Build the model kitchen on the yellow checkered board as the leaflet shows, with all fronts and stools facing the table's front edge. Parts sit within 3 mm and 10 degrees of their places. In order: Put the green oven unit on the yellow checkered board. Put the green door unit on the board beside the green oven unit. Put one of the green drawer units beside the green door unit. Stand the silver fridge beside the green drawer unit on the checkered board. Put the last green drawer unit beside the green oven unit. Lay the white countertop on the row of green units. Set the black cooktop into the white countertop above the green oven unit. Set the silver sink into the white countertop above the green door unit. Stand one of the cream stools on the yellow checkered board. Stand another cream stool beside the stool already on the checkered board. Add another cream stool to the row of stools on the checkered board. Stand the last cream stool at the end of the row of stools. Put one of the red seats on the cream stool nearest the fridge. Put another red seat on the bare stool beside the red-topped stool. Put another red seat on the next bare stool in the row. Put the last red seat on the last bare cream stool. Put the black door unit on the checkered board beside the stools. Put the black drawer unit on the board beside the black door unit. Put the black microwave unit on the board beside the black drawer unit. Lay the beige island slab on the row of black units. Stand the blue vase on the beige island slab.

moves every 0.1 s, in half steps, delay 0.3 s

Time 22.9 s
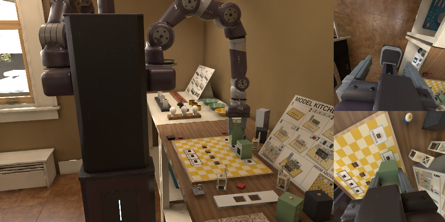C517 R576601498500600500600500502047e557477497 L405562578500600500599500516094e402448538

R500510494499496498500
hold
R497498499500500500500
hold
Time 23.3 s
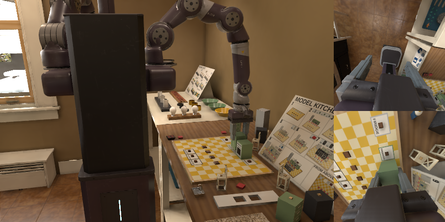C517 R578606494500600500599500516047e558481493 L405562578500600500599500516094e402448538

hold
R499500496
R499502492498500501500
R500504494
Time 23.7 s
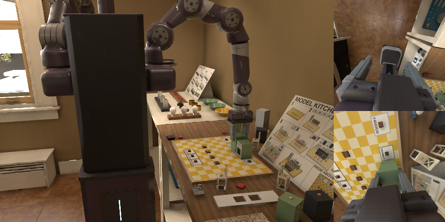C517 R577606494501600500599499517047e558481493 L405562578500600500599500516094e402448538

R499506496
R497506499
R497506499
R499506498
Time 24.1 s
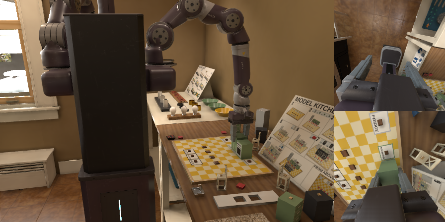C517 R578607493500600499599500517047e559482493 L405562578500600500599500516094e402448538

R499506498
hold
hold
R497498499500500500513
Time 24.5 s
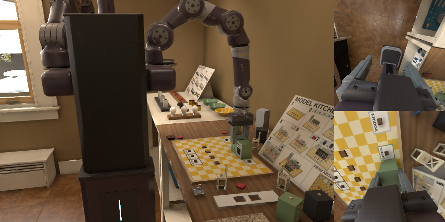C517 R578609493500600499599500517047e559484493 L405562578500600500599500516094e402448538

hold
hold
hold
hold
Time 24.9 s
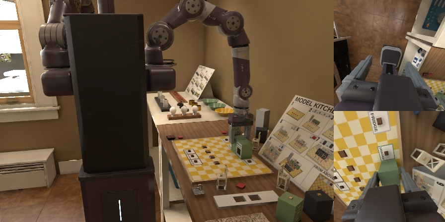C517 R578609493500600499599500517060e559484493 L405562578500600500599500516094e402448538

hold
R499484498499500498504
R499468498
R498448501
R497438503501502502500
R502452512501512502500
R504474524500526500500
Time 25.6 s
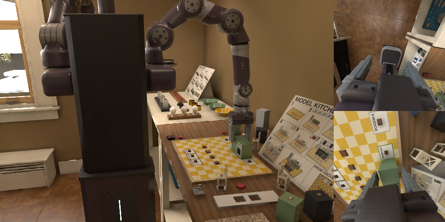C517 R578606493501600499599499517064e558481493 L405562578500600500599500516094e402448538

R509490543500542500500
R512496559502556499500
R514498569502566499500
R515498573502570499500
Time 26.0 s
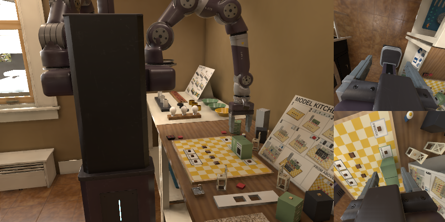C517 R578597495501600499600499507064e556473495 L404562578500600500599500516094e402448538

R513500574500570500500
R513502574502572499500
R516504575502572499500
R516506575502572499500
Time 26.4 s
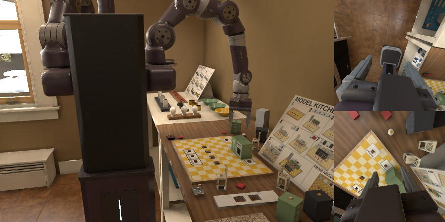C517 R582596509501600499593499463064e556474505 L405562578500600500599500516094e402448538

R518508574502572499500
R516510575502572499500
R515510573502570499500
R515510573502570499500
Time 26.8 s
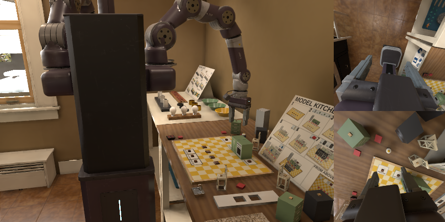C517 R585598526501600499561499421064e556478515 L405562578500600500599500516094e402448538

R515508573502570499500
R514508571502568499500
R513506561503560497500
R510504547501548497500
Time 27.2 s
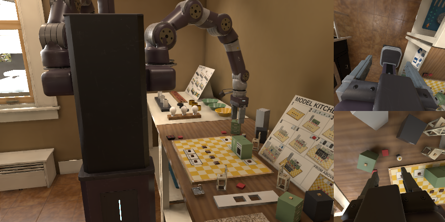C517 R589600542500600499514499401064e555484525 L405562578500600500599500516094e402448538

R507500532502532499500
R504500518502520499500
R501498508
hold
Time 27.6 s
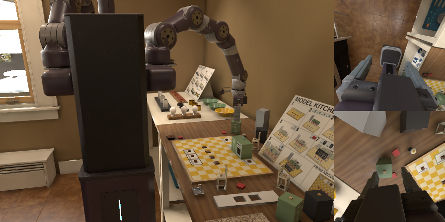C517 R592602555501600499470500405064e554491531 L405562578500600500599500516094e402448538

hold
R499498496
hold
hold
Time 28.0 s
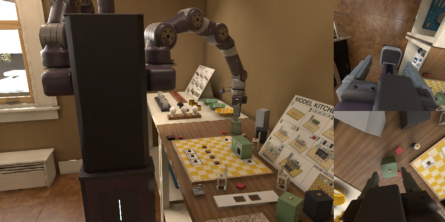C517 R593602558501600500462500408064e554492533 L405562578500600500599500516094e402448538

hold
R499508498
R499520496
R499528496
R499532496
R499528498
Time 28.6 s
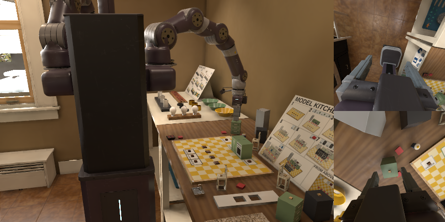C517 R593603558501600500462500408064e554493533 L405562578500600500599500516094e402448538

R499522496
R499514498
R497508499
hold
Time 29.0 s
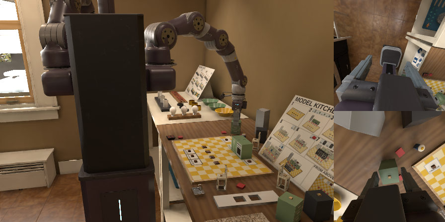C517 R593610557500600500462500408064e554499533 L405562578500600500599500516094e402448538

hold
R499498496500502500471
hold
hold
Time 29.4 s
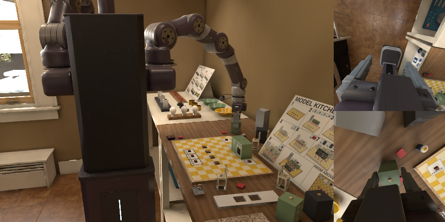C517 R593612558501600500462500408064e554502533 L405562578500600500599500516094e402448538

hold
hold
hold
R499484498
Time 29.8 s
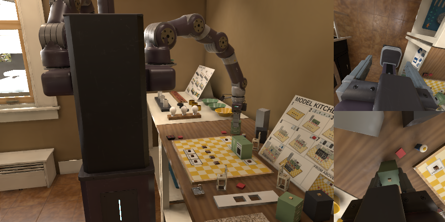C517 R593612557501600500461500408047e554502533 L404562578500600500599500516094e402448538

R499466496
R495440487502506499500
R488426472500514500500
R481436445500528500500
R472458421500542500500
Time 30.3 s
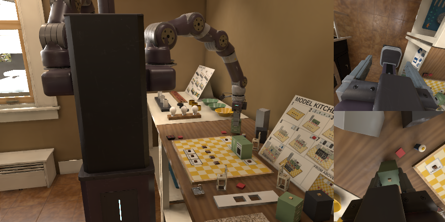C517 R593609557501600500461500408047e554498532 L405562578500600500599500516094e402448538

R467480399499556503500
R462490386499564503500
R461496382498566501500
R461498382498564501500
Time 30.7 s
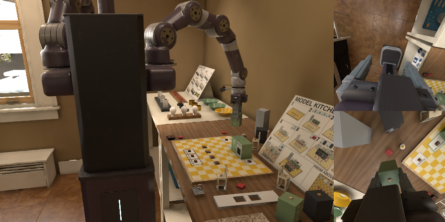C517 R590597547502600501444502417047e554482527 L404562578500600500599500516094e402448538

R462504392498558501500
R466512404500552500500
R473528425500542500500
R481540445498532501500
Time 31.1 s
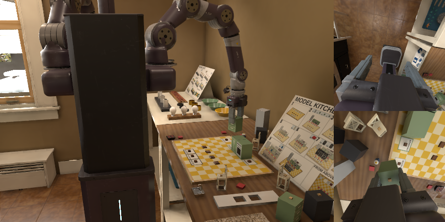C517 R582597524501600501413502451047e554475514 L405562578500600500599500516094e402448538

R489538468498518501500
R494526483499508498500
hold
R497500497
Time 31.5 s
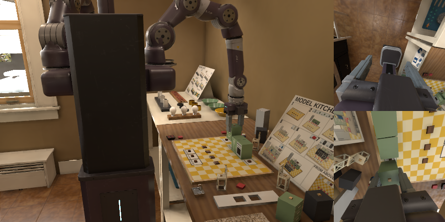C517 R576602508501600500402501480047e556478504 L404562578500600500599500516094e402448538

hold
hold
hold
hold
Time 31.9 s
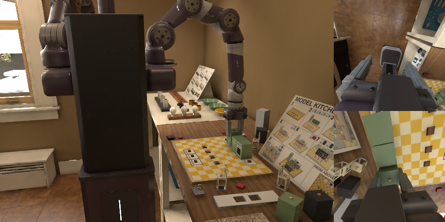C517 R575606506502600500401502483047e557481503 L405562578500600500599500516094e402448538

hold
hold
hold
hold
R500500494
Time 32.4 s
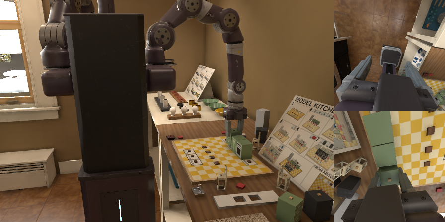C517 R575606506502600500401502483047e557481503 L405562578500600500599500516094e402448538

R499504490
R499506492
R499506496
R499506498
R499506498
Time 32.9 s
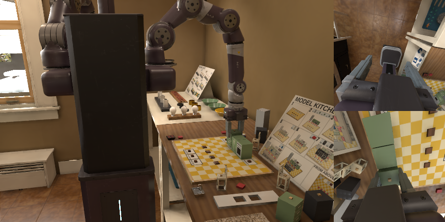C517 R575607505502600500401502483047e557481502 L405562578500600500599500516094e402448538

R497506499
R497504499
R497502499
hold
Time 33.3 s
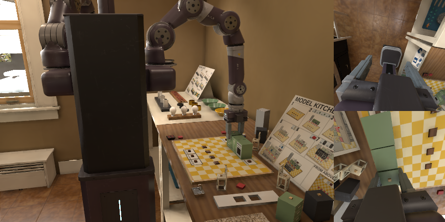C517 R576609505502600500401502483047e558483502 L405562578500600500599500516094e402448538

hold
R499498498500500500513
hold
hold
hold
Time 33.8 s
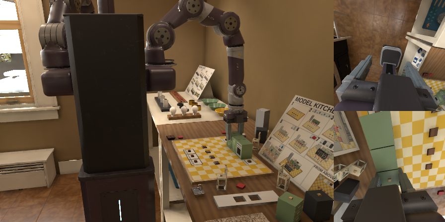C517 R576609505502600500401502483047e558484502 L405562578500600500599500516094e402448538

R497496499
hold
hold
hold
R499484498500500500504
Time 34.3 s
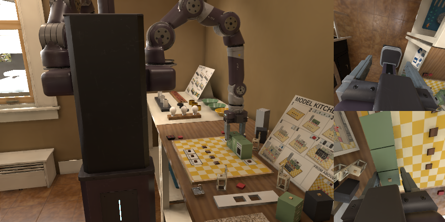C517 R576609505502600500401502483060e558484502 L405562578500600500599500516094e402448538

R499466498
R500440500
R503418508
R511412526
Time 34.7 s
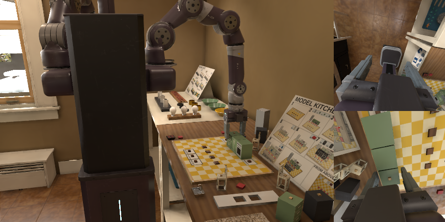C517 R576607505502600500401502483064e557483502 L405562578500600500599500516094e402448538

R524420549
R537444576
R548470595
R552488607501500502500
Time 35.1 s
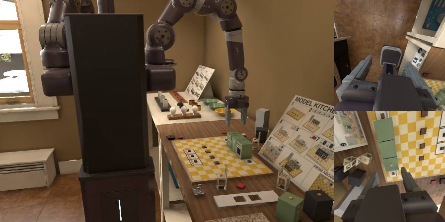C517 R578591508502600500401502483064e554469503 L404562578500600500599500516094e402448538

R551496607
R543498593
R534498573
R524498549
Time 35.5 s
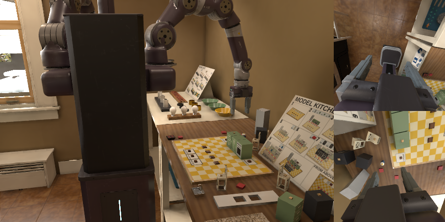C517 R588585529501600499401501483064e553467514 L405562578500600500599500516094e402448538

R515498531
R507498513
hold
hold
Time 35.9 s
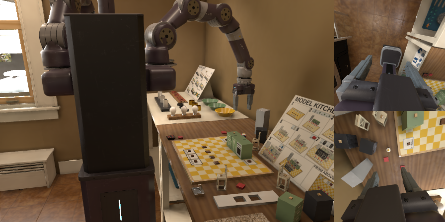C517 R595585543501600499401501483064e554473523 L405562578500600500599500516094e402448538

hold
hold
R502496499500492500500
R508496499500482500500
R517496500498466501500
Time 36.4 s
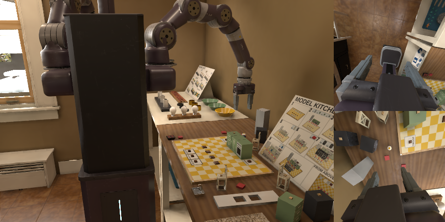C517 R596585544501600500401501483064e554474523 L405562578500600500599500516094e402448538

R524496502497452499500
R530496502495438498500
R535494503494432496500
R535494504496430495500
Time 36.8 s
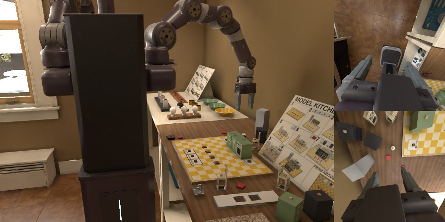C517 R598585544501600499406501466064e555475524 L405562578500600500599500516094e402448538

R535492504499430496500
R535492504498430494500
R536492506498430494500
R536492506498428494500
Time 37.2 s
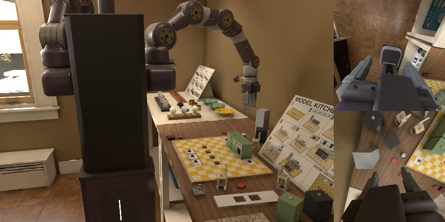C517 R606584545504600497434501425064e557479524 L405562578500600500599500516094e402448538

R538492506500428494500
R536494506500430494500
R534496505500430494500
R534494507502432493500
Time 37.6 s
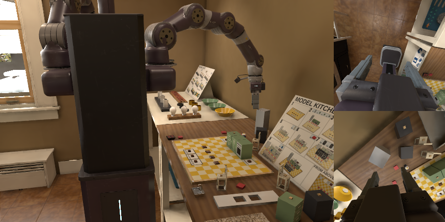C517 R614583547509600498480500402064e559482524 L405562578500600500599500516094e402448538

R532496506502436495500
R525498504503448497500
R518500504503460497500
R511506502501474497500
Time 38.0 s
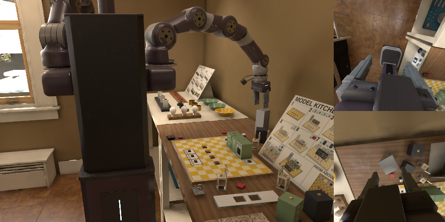C517 R622582548513599504530500405064e561485523 L405562578500600500599500516094e402448538

R506510500501486497500
R499508498
hold
hold
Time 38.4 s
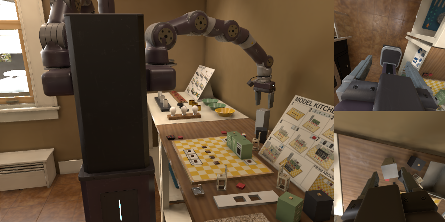C517 R625583549512599508554500416064e563490522 L405562578500600500599500516094e402448538

R499498496
R499498496
hold
hold
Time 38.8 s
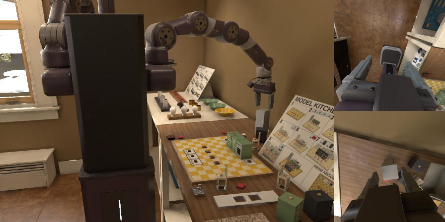C517 R626584549513599509555500416064e563491521 L405562578500600500599500516094e402448538

R497506497
R497518497
R497526497
R499526496
R497524497
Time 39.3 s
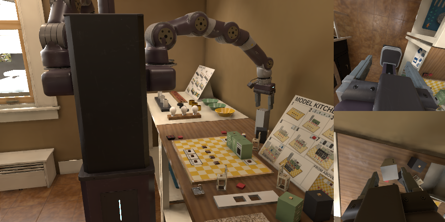C517 R625586549513599509555500416064e563492521 L405562578500600500599500516094e402448538

R497520499499500498500
R497512499
R499506496
hold
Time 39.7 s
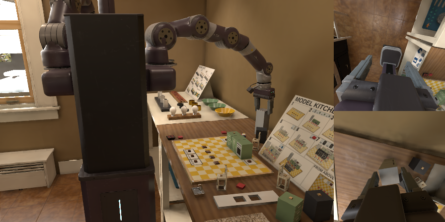C517 R625591549513599509555500416064e563497521 L405562578500600500599500516094e402448538

hold
R497496499500500500472
hold
hold
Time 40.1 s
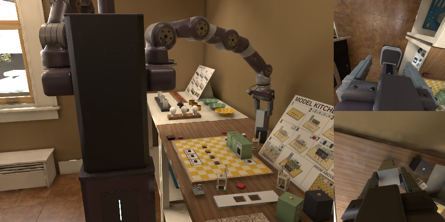C517 R626593549513599508555499416064e563499522 L405562578500600500599500516094e402448538

hold
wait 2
R495488498
R487474498
R468450501
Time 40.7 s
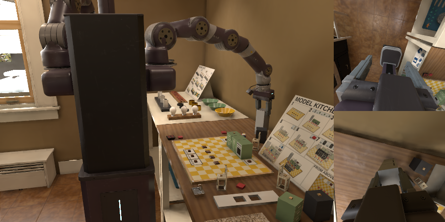C517 R625593549513599508555499416048e563499522 L405562578500600500599500516094e402448538

R448430502
R425418503
R410414504
R404412504
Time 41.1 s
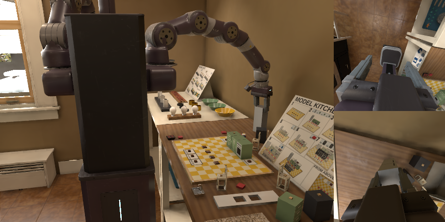C517 R622587550514599508555499416048e562491522 L405562578500600500599500516094e402448538

R408414505
R423422504
R439430502
R458448502
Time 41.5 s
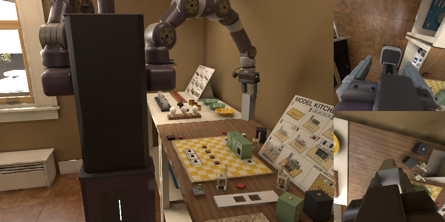C517 R603569551515599508555499416048e552467523 L404562578500600500599500516094e402448538

R475466500
R487482498
hold
hold
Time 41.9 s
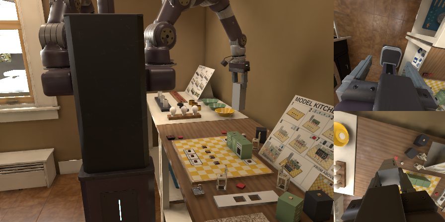C517 R592557553514599508555499416048e542452522 L404562578500600500599500516094e402448538

hold
B499501497
B497503487
R499496496 B494507472
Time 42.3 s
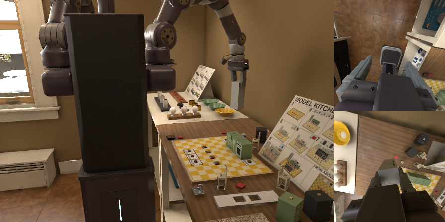C517 R592556553513599508555500416048e541450522 L405562578500600500599500516094e402448538

B491511458
B489514445
B487516435
B486518429
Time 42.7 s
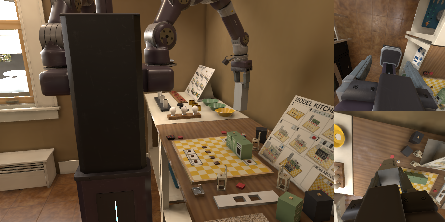C517 R594556543514599507550499413048e542450517 L409563578500600500599500511094e404447538

B485519426
B485518426
B486517430
B487516437
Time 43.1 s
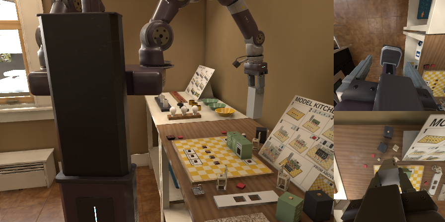C517 R599556506515599505533500405048e543450493 L424562577500600500600500492094e411447539

B489514447
B491510459
B494506473
hold
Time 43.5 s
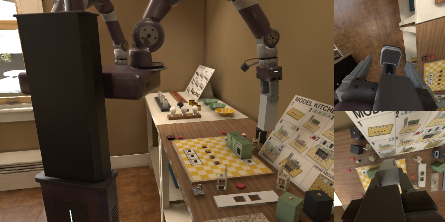C517 R597556469515599502513500401048e539450466 L439562572500600500596500472094e419448538

hold
hold
hold
hold
